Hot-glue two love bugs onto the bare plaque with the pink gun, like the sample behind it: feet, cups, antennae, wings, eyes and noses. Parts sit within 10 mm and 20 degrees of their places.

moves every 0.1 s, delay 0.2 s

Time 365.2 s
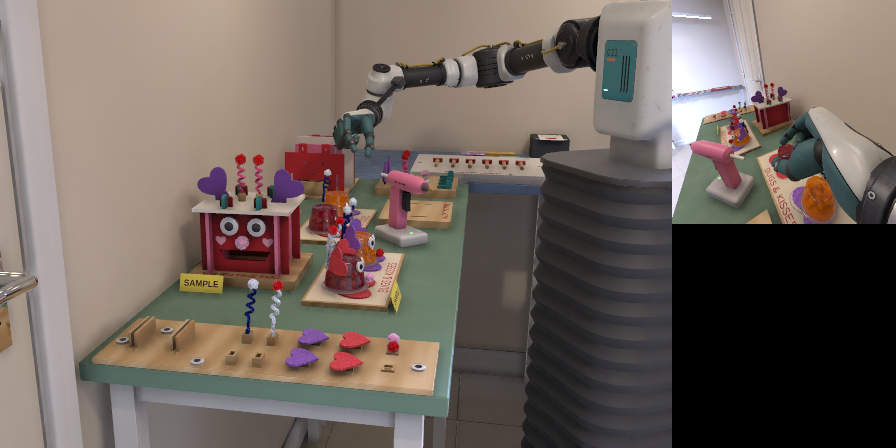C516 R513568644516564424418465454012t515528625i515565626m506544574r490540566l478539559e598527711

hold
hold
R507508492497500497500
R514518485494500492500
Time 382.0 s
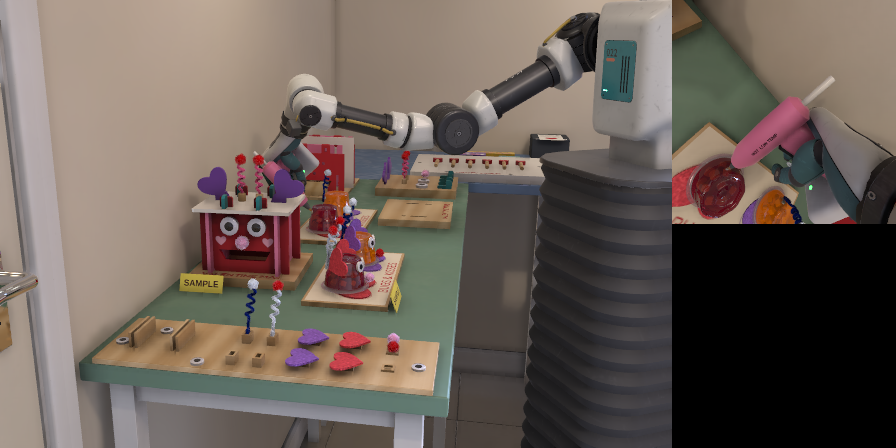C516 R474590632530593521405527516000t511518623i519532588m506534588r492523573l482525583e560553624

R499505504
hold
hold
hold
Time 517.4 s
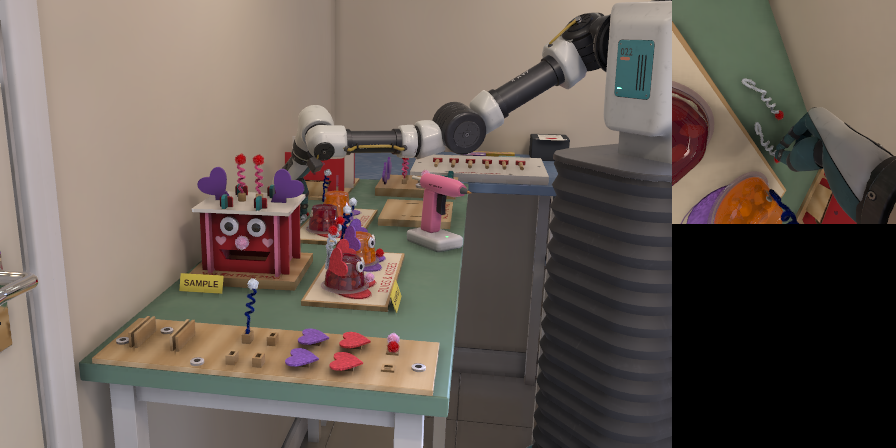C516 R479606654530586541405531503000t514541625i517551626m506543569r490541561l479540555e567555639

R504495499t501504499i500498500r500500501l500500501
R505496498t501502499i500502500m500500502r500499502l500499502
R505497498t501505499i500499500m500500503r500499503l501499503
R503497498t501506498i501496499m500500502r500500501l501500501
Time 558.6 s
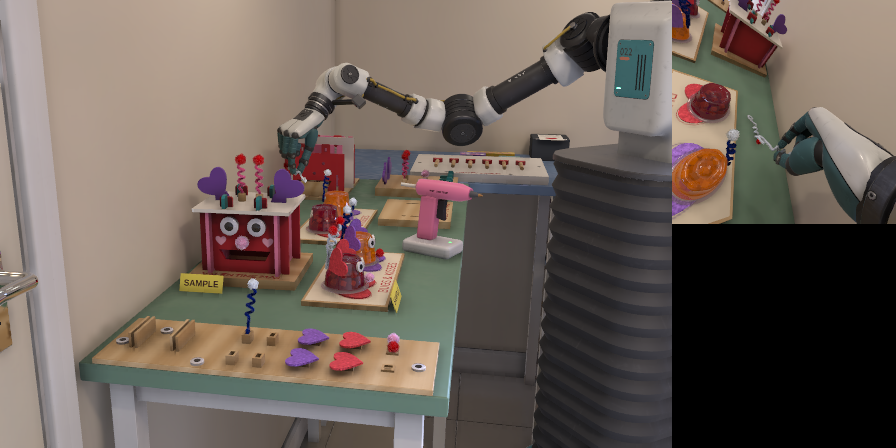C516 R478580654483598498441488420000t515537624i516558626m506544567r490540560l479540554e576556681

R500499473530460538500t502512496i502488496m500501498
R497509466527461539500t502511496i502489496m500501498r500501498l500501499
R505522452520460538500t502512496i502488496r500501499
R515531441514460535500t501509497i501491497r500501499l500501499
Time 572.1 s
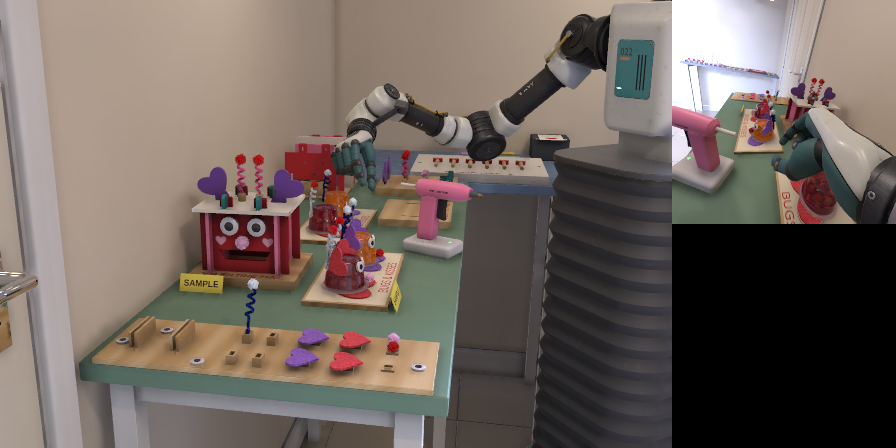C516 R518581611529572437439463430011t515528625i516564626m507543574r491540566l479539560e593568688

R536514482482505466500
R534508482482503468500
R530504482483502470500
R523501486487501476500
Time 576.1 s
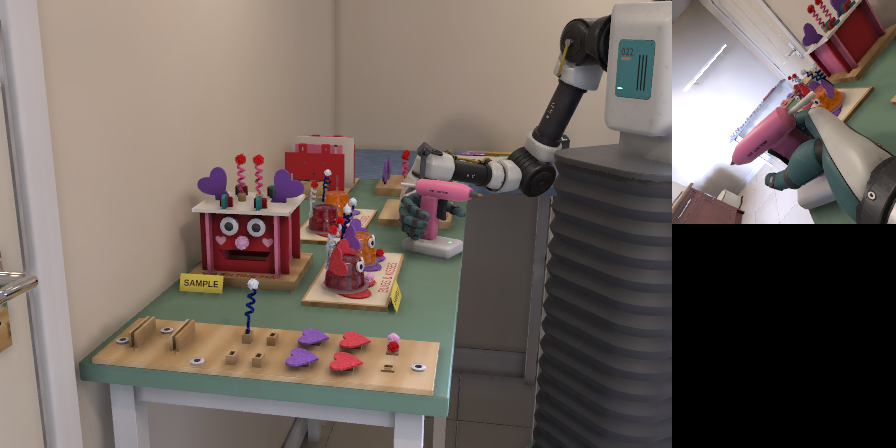C516 R552590582555507417416497445074t515503625i521592626m504592625r487593622l472594607e617587673

R502499497t500497499i500501499
Ri500501500
hold
hold
Rt501505500i500484500m500485500r500485500l498498501
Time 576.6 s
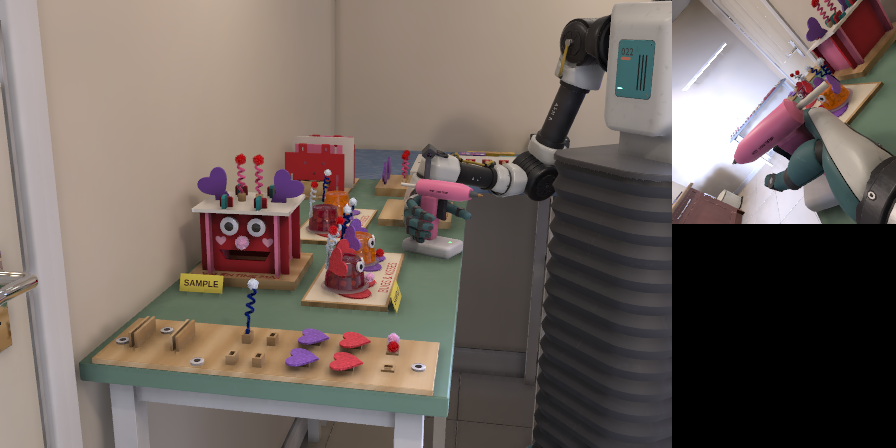C516 R553590580555507417416497445076t515502624i521592625m504593625r487593622l472594607e618588671

Ri501488502m499488502r499485501l496486504
Ri502492502m498492503r498482499l497483505
Ri501492502m499492503r499483497l498483503
Rm500490501r500483496l501484501
Ri500491501m501488500r502484495l502483500
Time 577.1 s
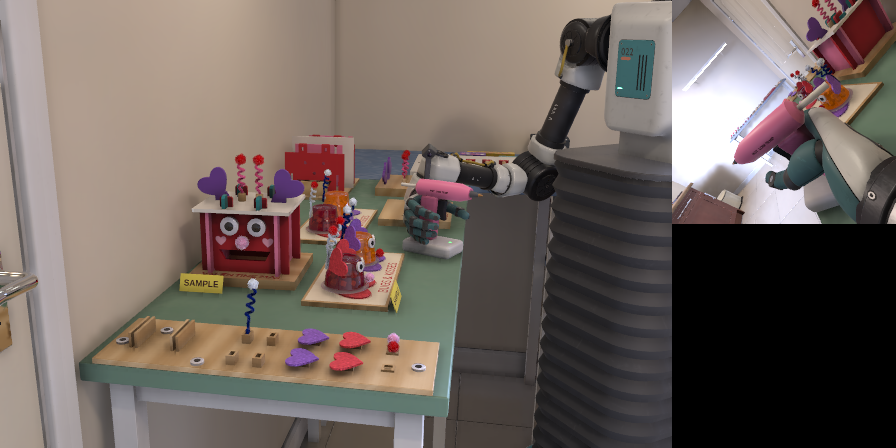C516 R553590580555507417416497445060t516506624i522581627m503581627r486577622l468583611e618588671

Ri500490500m501487498r502485493l505485499
Ri499488499m501487498r502486492l506486497
Ri499487498m500487497r502486491l507487496
Ri499489498m500491498r502487490l506487495
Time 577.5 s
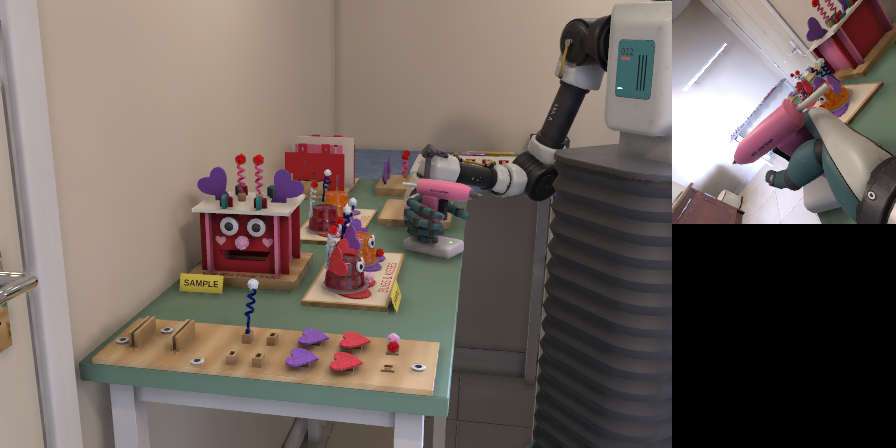C516 R553590580555507417417497445047t516507624i522570628m504568628r487555616l470562612e618588671

Rr502488490l506487494
Rr501489489l505487493
Rr501491488l505488492
Rt501513500i500494497m501492494r500496492l500501499
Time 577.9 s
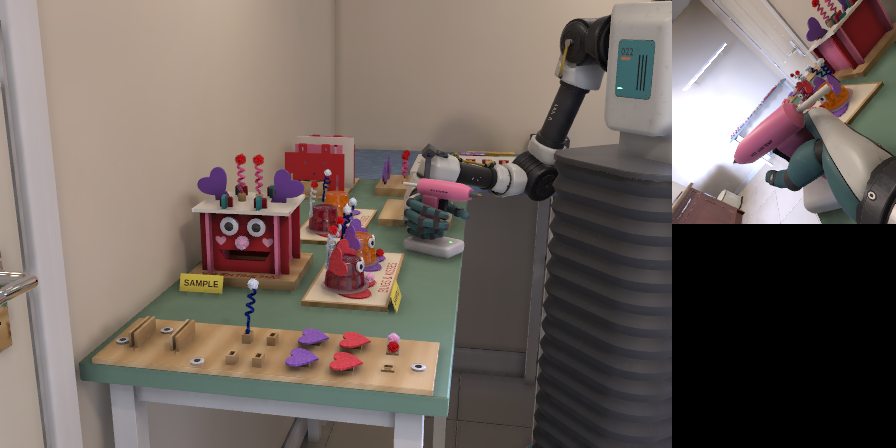C516 R553590580555507417417497445033t516507624i521556626m504555625r490538603l478544606e618588671

Ri500493497m501488492r501493487l502499498
Rt502517499i499493496m501489492r501494487l504495494
Rt501514500i499495497m501493493r501495488l504494493
Rt500509501i499496497m500496494r500499492l504495494
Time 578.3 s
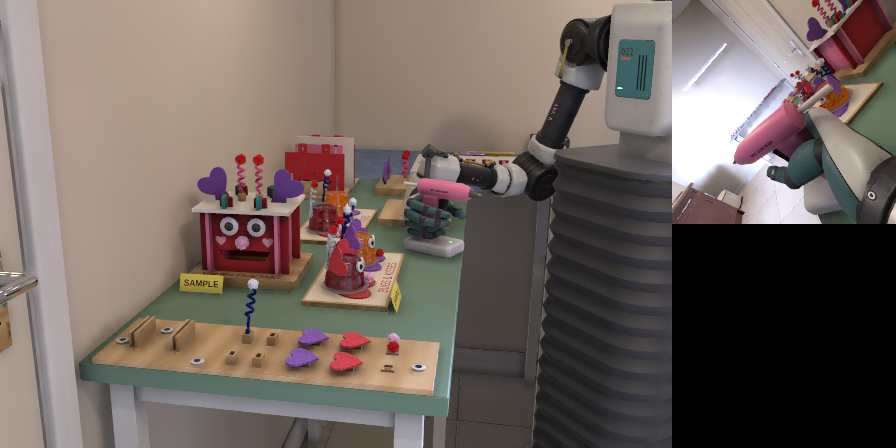C516 R553590580555507417416497445018t517516624i521550623m505547620r491529590l480537601e618588671

R501499499i500496497m500497495r500500492l503496494
Rt498496501i500497496m500498494r500500492l503495493
Rt497486501i500497497m500498495r501499491l503496493
Rt496478499i500497496m500499495r500500491l503496493
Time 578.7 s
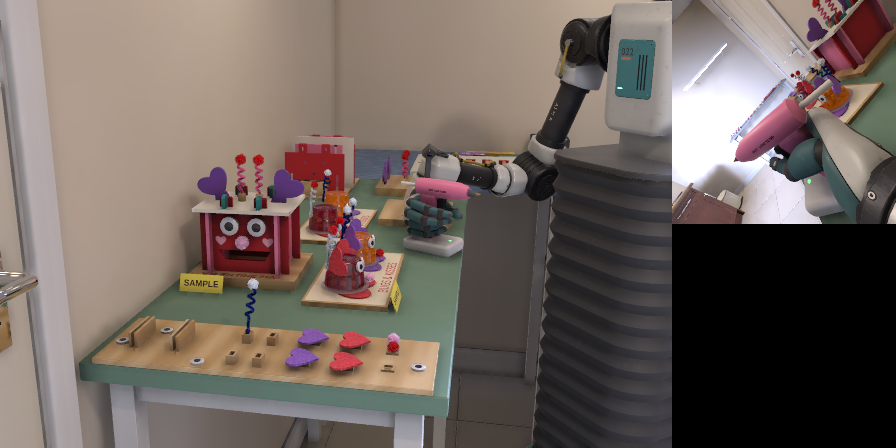C516 R553590580555507417416497445000t518526625i520544619m505539612r492525578l482530594e618588671

Rt496475497i500496495m500499495
hold
Rt492517498i500497496
Ri500497495
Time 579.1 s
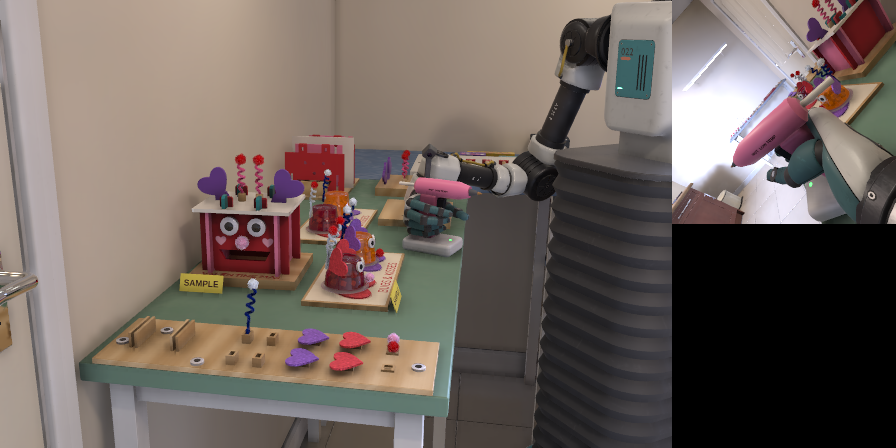C516 R553590580554507416416497445018t514505625i520539614m505537604r492524574l482527588e618588671

Rt495519499
Rt498509498i499498495
Rt499507499i499498495
R501499499t501506499
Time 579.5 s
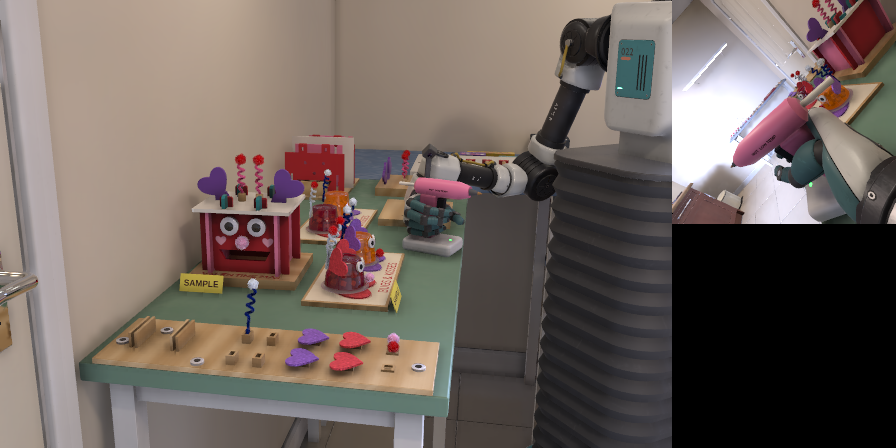C516 R553590580554507416416496445000t506521623i520535607m505537603r492524574l482526588e618588671

hold
Rt496497500
Rt495493501
Rt493491501
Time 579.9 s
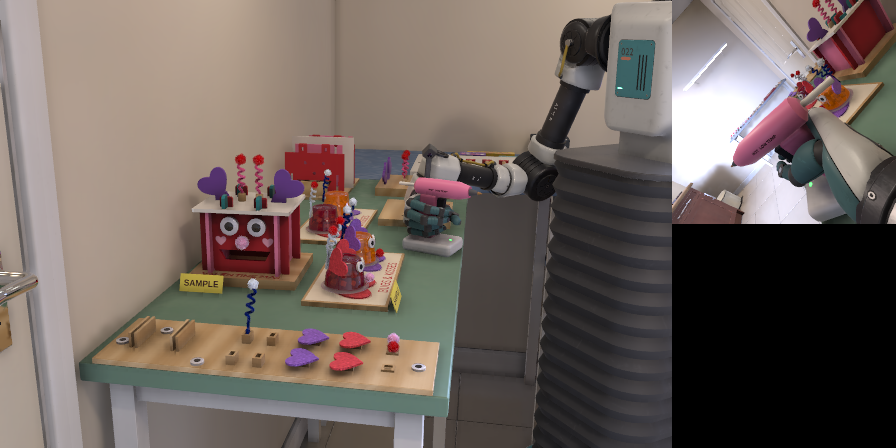C516 R553590580555507417416496445000t506525622i519533603m505537603r492524574l482526588e618588671

Rt492494500
R501493499t491500498
R500481499t495504499
R499468504502499498500
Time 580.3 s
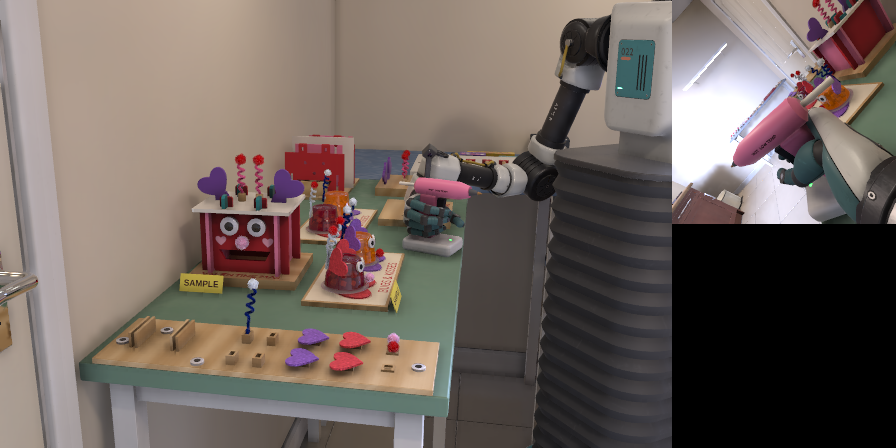C516 R553590580555507417416496445005t499515623i519533603m505537603r492524574l482526588e618588671

R498461514505497497500
R499456526510494494500
R500451535516492491500
R498448541521492489500
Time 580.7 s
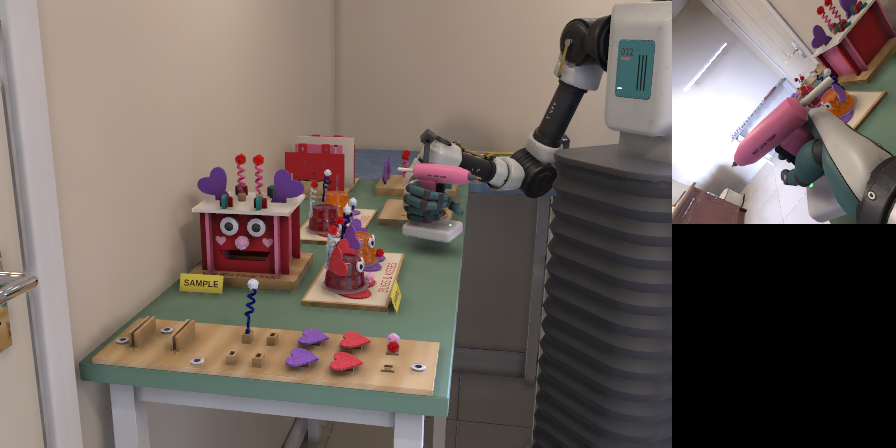C516 R552579584557509418418501443003t494517622i519533603m505537603r492524574l482526587e613583680

R495450545526493489500
R485458547527496492500
R472468547524499497500
R461477547520502502500
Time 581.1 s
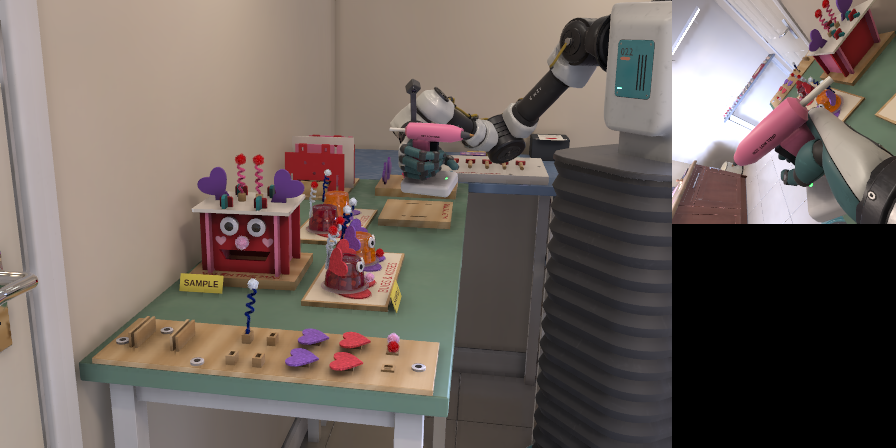C516 R551563598565520427424525439003t494517622i519533603m505537603r492524574l482526587e601565698

R456484547517503506500
R456490546516503507500
R459494545516502507500
R467497539514502506500
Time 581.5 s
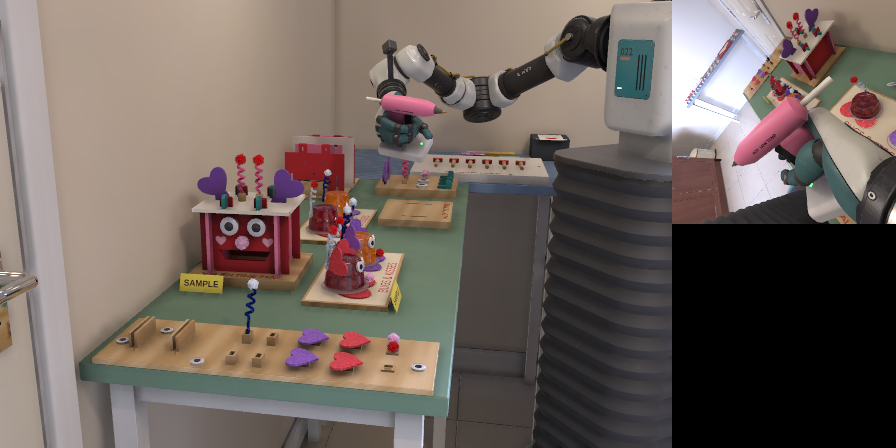C516 R538555616564540434423541450003t494517622i519533603m505537603r492524574l482526587e591545708

R477499530512502505500
R487500518508502503500
hold
hold
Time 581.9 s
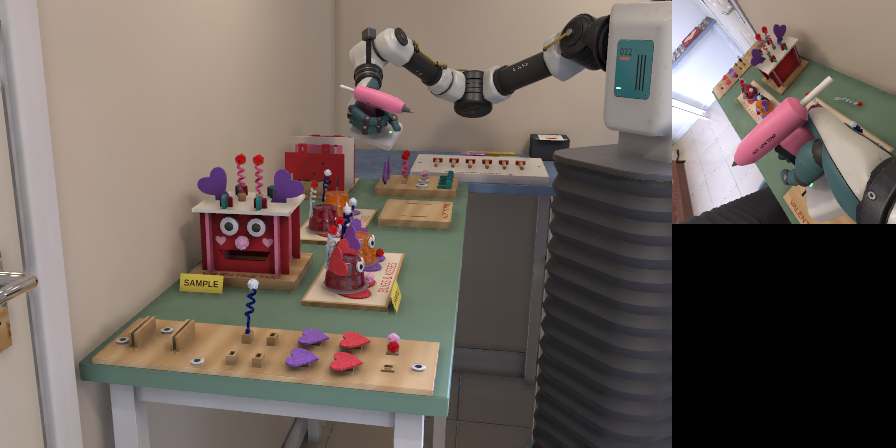C516 R525554632558556441419543460003t494517622i519533603m505537603r492524574l482526587e586543705

hold
hold
hold
R501498500 B501499505
B502498519
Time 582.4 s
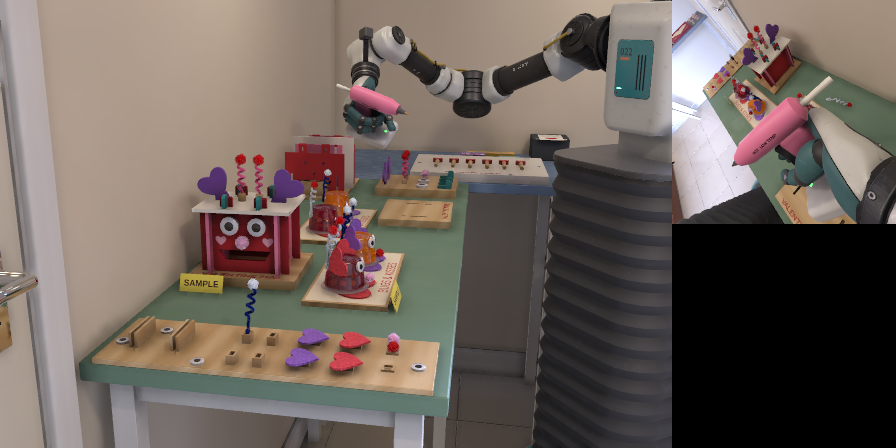C516 R523555634557558442418543462003t494517622i519533603m505537603r492524574l482526587e585543705

B504497538
B506496551
B507495553
B505495544
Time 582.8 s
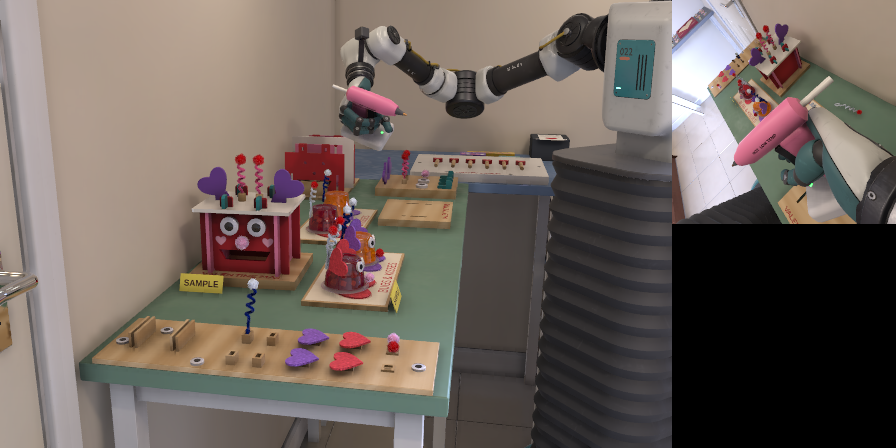C516 R521555625561558446421543457003t494517622i519533603m505537603r492524574l482526587e580543701

B503497525
hold
hold
hold
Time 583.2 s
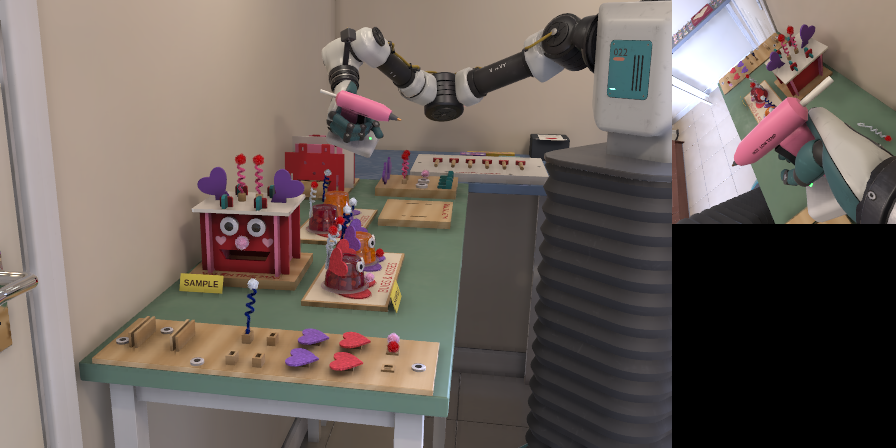C516 R516555610567558453426543448003t494517622i519533603m505537603r492524574l482526587e566543691

hold
hold
R499500505506499501500
R497501510512498503500
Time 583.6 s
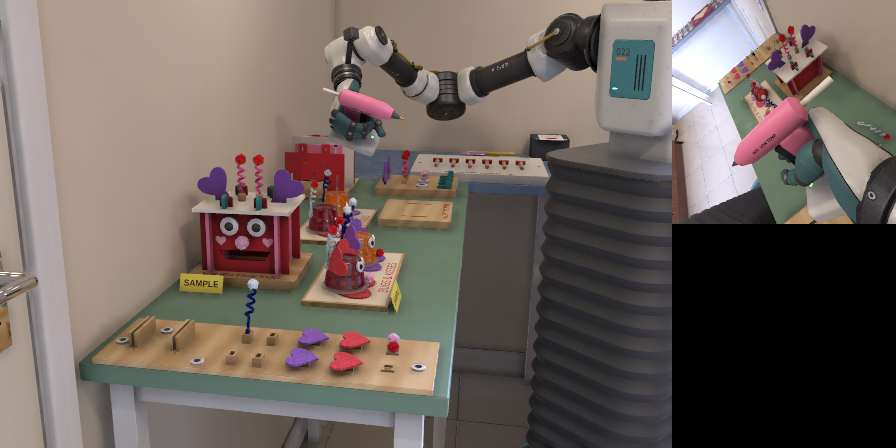C516 R517555611566558453426543449003t494517622i519533603m505537603r492524574l482526587e566543691

R483498514514501509500
R466494514511505516500
R450491518509509522500
R444492522508510524500
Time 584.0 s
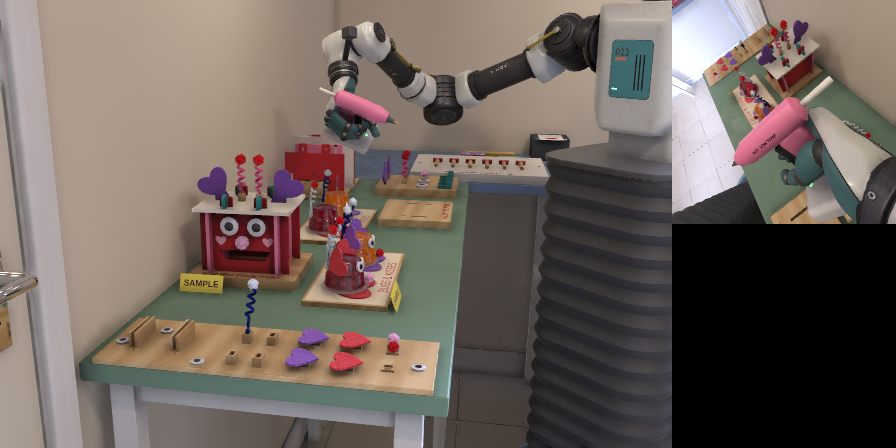C516 R510555616559570461421542456003t494517622i519533603m505537603r492524574l482526587e564545686

R443496529509510523500
R447504534510510520500
R456520537510509512500
R465536537510508505500
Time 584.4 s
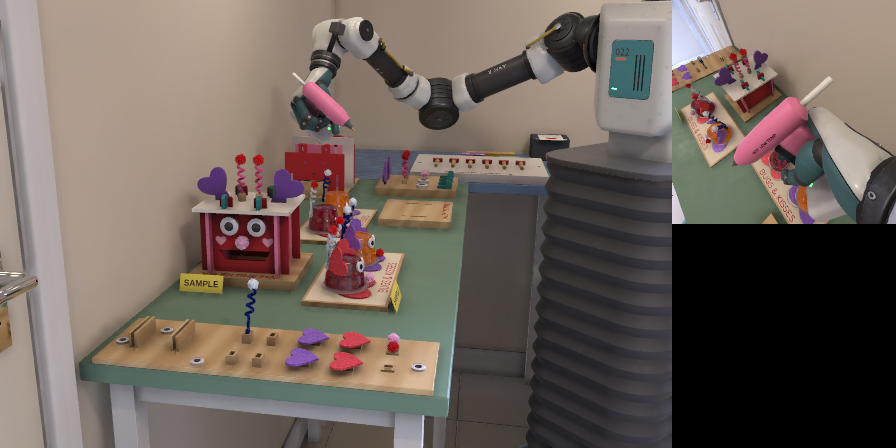C516 R490555624535586463408524468003t494517622i519533603m505537603r492524574l482526587e561546681

R472551530508508500500
R476559522506508498500
R480561513506508499500
R482557508506508501500
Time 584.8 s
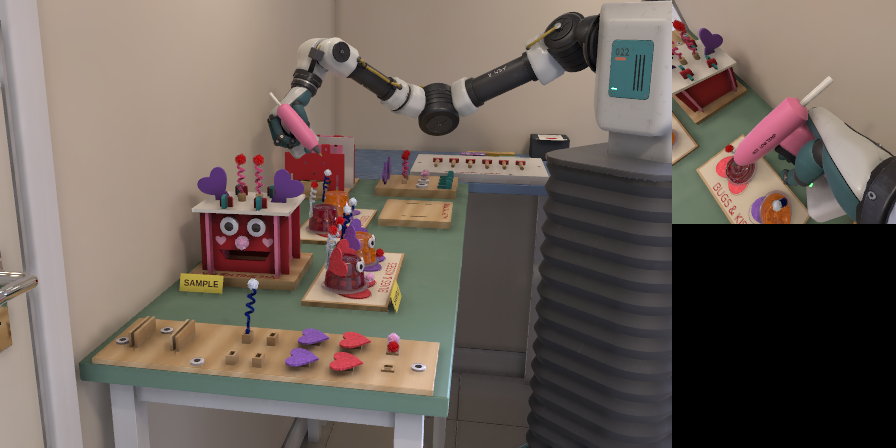C516 R476570637526591469404521480003t494517622i519533603m505537603r492524574l482526587e560549676

R487545503506506502500
R492531501504504502500
R496515500503502502500
hold
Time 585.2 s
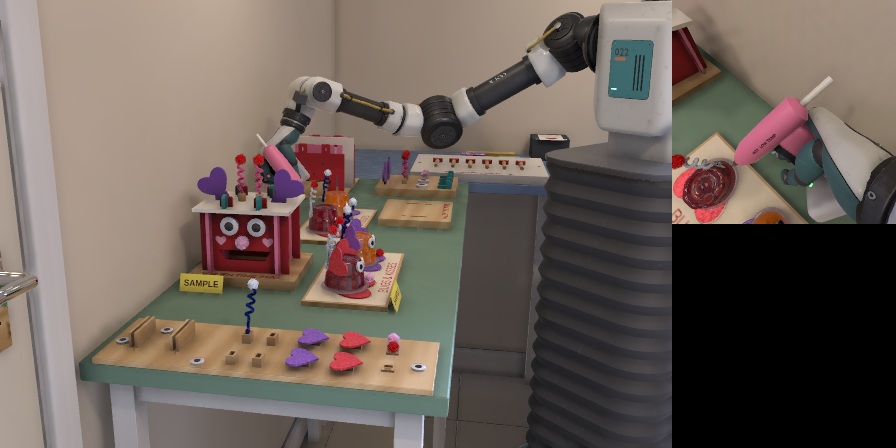C516 R469590639525593472403523490003t494517622i519533603m505537603r492524574l482526587e560555667

R501499501
hold
hold
hold
hold
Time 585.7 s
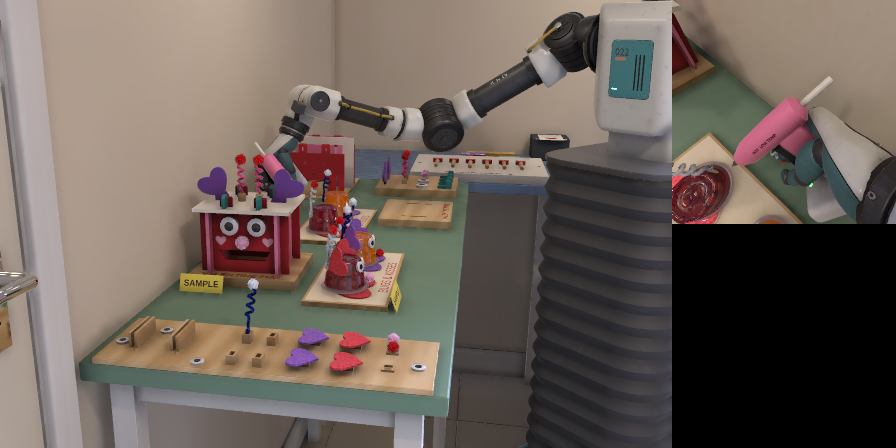C516 R468594640523594474403522492003t494517622i519533603m505537603r492524574l482526587e561557665

R502496500
R502495500
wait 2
R502497500
hold
Ri500498495m500498493
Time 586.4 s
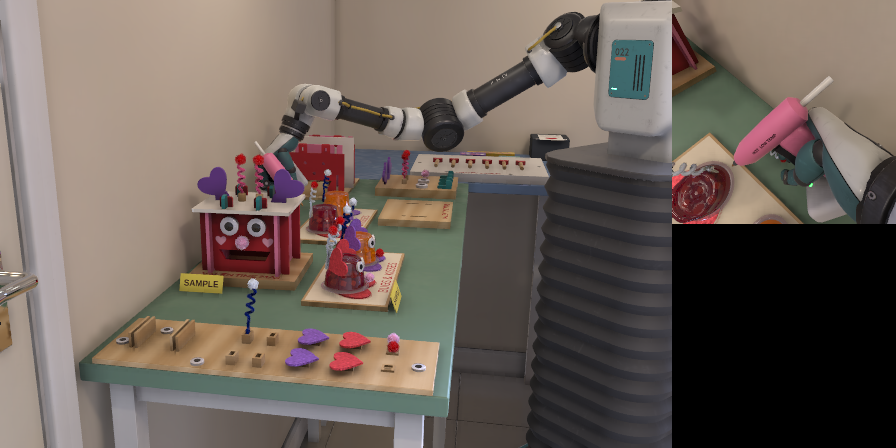C516 R469593640523594474403522492003t494517622i519533603m505537603r492524574l482526587e561557665

hold
Ri500499495
Ri500499496m501499498
Ri501499495m501498498
Ri501499495m501497497
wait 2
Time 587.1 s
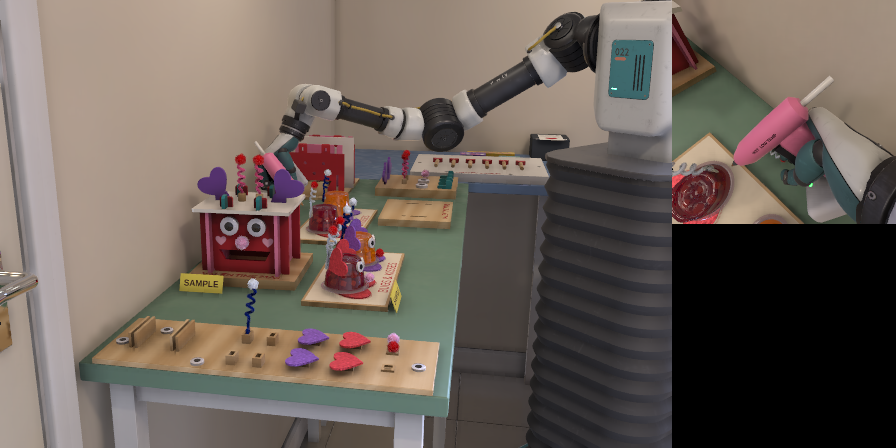C516 R469593640523594474403522492001t495517622i519532596m506535597r492524574l482526587e561557665

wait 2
R506501499500500501500
R510504499
R513505498500499502500
R511503498
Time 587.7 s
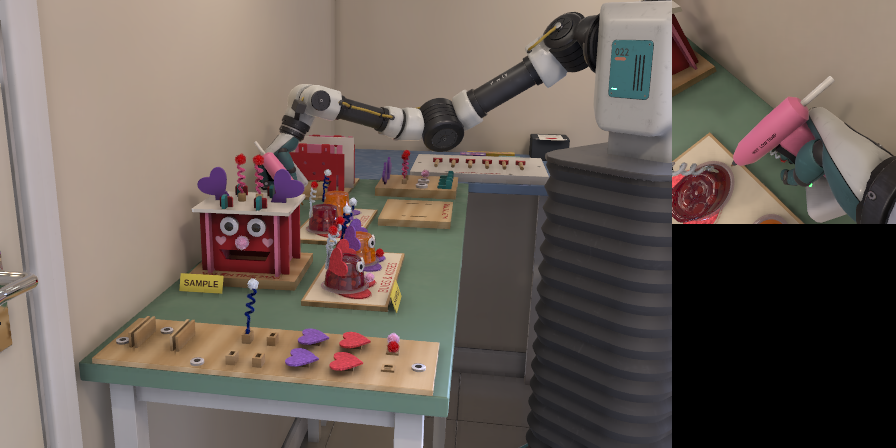C516 R469593640523594473403521492001t495517622i520532595m506534596r492524574l482526587e561557666

R509501497
R506500498
hold
hold
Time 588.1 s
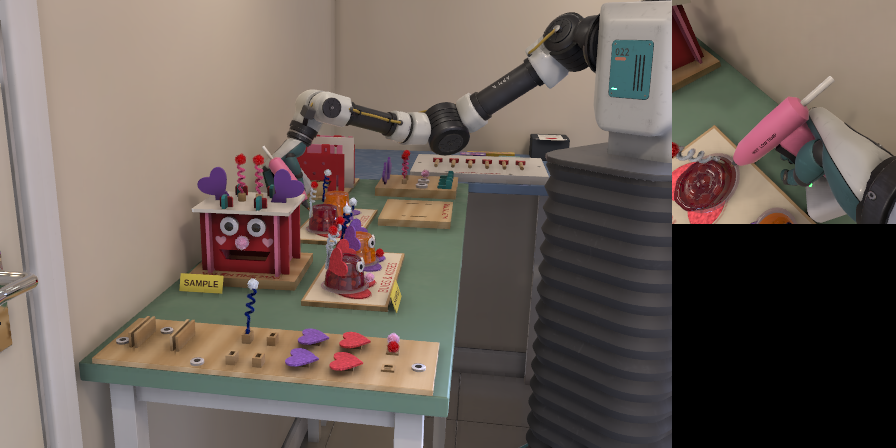C516 R473596639521594473402520491001t495517622i520532595m506534596r492524574l482526587e565560670

R502497500
hold
hold
Ri499498493m499495489
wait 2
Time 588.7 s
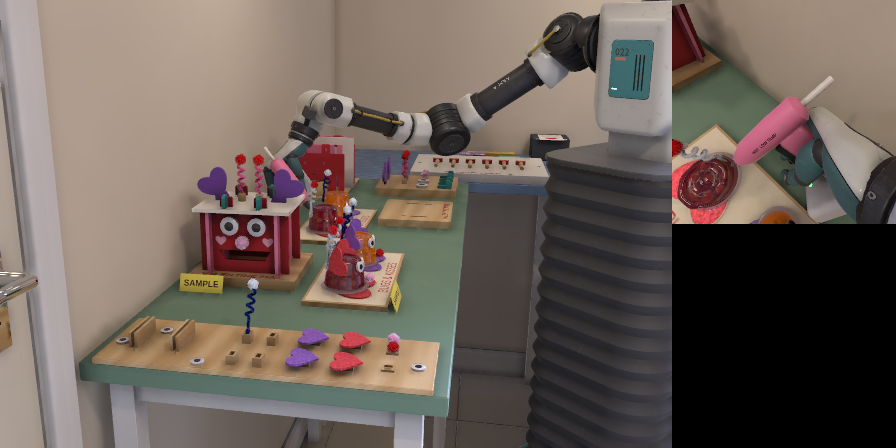C516 R473596639521594473402520491001t495517622i520532595m506534596r492524574l482526587e565560670

Rt500503500m500496493
Ri500499497
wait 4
Ri500498493m500496490
hold
Rm500496490
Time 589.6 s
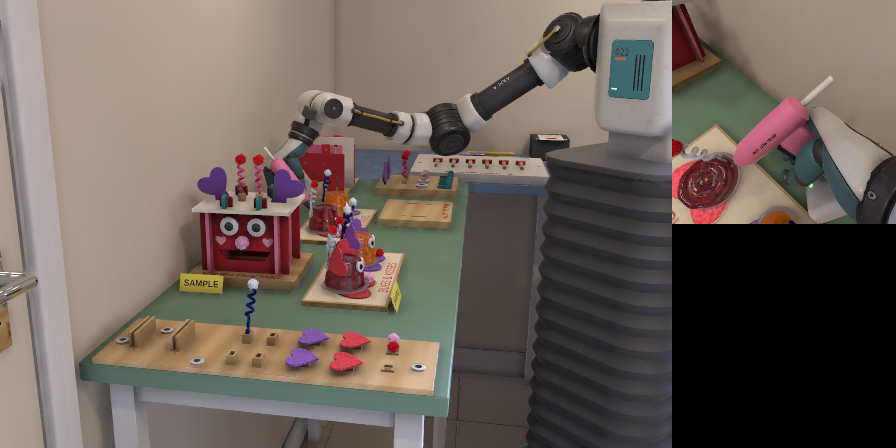C516 R473596639521594473402520491000t495517622i519531592m505533592r492524573l482526587e565560670

Ri500499496
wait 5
R501498498
R499500496
R500501498
R503500503
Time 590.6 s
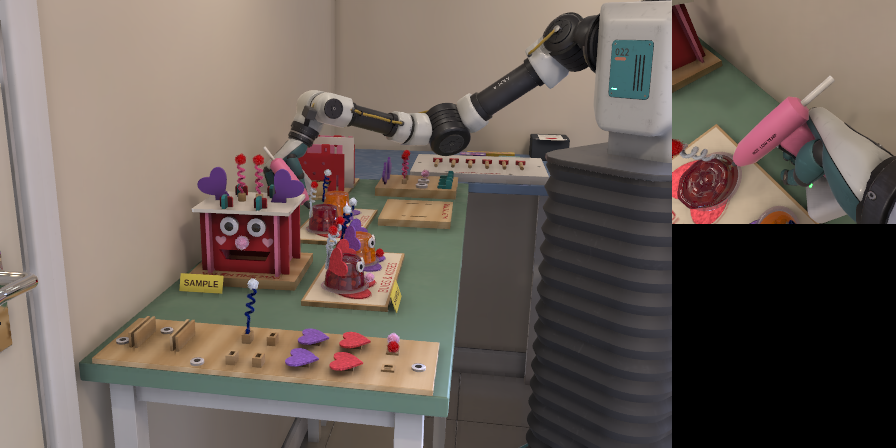C516 R473596639521594473402520491000t495517622i519532589m505532590r492524573l482526587e565560669

R505497507501500501500
hold
hold
hold
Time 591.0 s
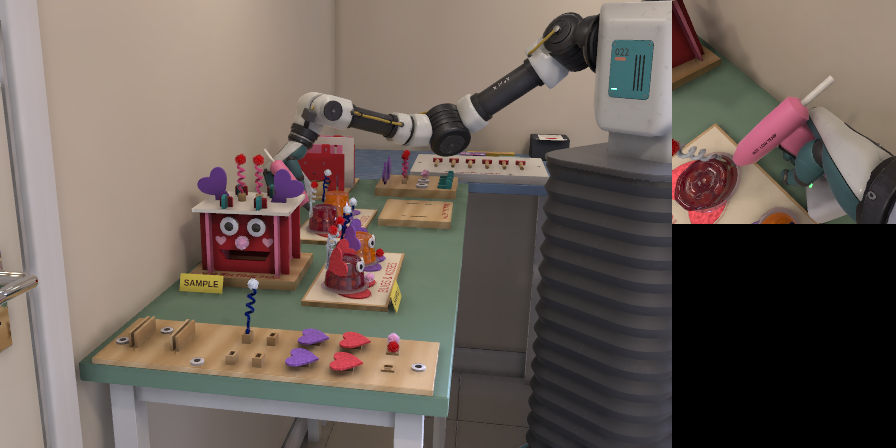C516 R473597639521594474402520491000t495517622i519532589m505532590r492524573l482526587e566560671

hold
R501498499
R500500499
R499499497
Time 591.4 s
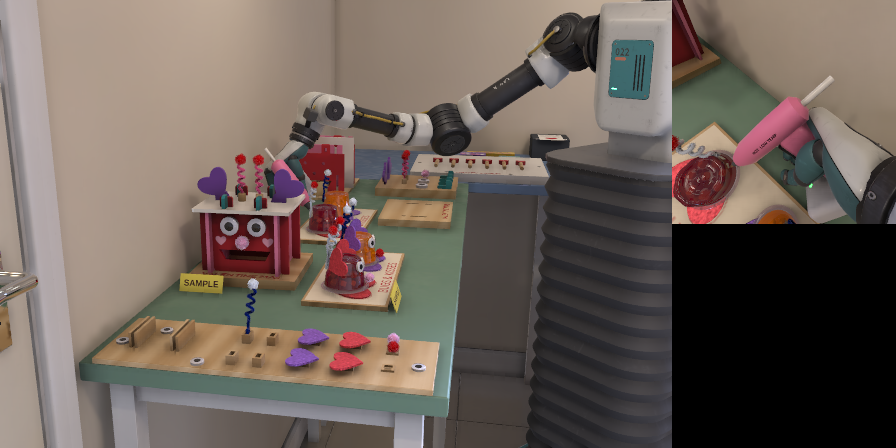C516 R473597640521594474402519491000t495517622i519532589m505532590r492524573l482526587e566560671

R498497493
R498495492
hold
hold
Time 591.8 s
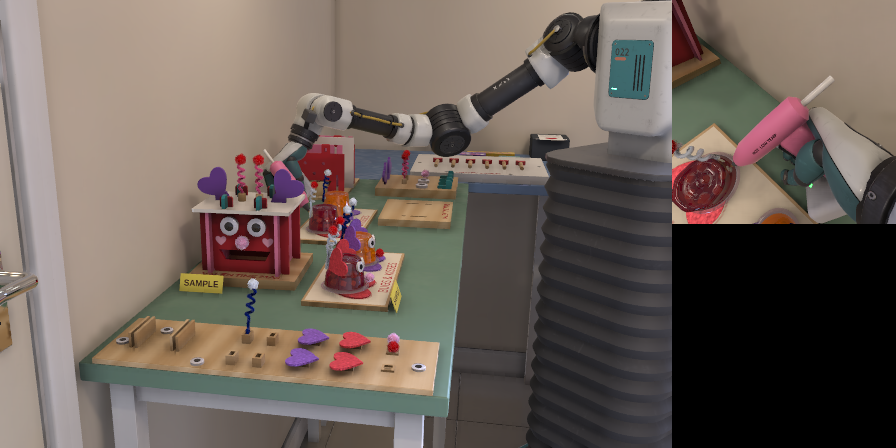C516 R472598638521594474402519491000t495517622i519532589m505532590r492524573l482526587e565560668

hold
Ri500501506m500502508
Rm500505510
Ri500502506m500507511
